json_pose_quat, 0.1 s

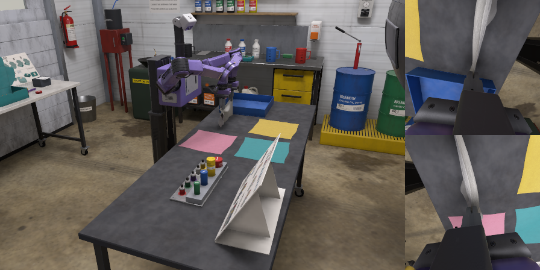R 389 -112 136, 0 0 -100, 100 4 0, 2. L 383 68 136, 0 0 -100, -100 -4 0, 2. Base. Camera 1065 -1980 817, -37 84 -40, 92 39 -2
{"right": {"position": [0.389, -0.112, 0.136], "rotation": [0.001, 0.694, 0.720, 0.002], "gripper": 0.002}, "left": {"position": [0.383, 0.068, 0.136], "rotation": [0.000, 0.722, -0.692, -0.001], "gripper": 0.002}, "base": [0.000, 0.000, 0.000]}

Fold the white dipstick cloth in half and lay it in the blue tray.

{"right": {"position": [0.389, -0.112, 0.178], "rotation": [0.000, 0.694, 0.720, 0.000], "gripper": 0.000}, "left": {"position": [0.383, 0.068, 0.179], "rotation": [0.000, 0.721, -0.693, -0.002], "gripper": 0.000}, "base": [0.000, 0.000, -0.001]}
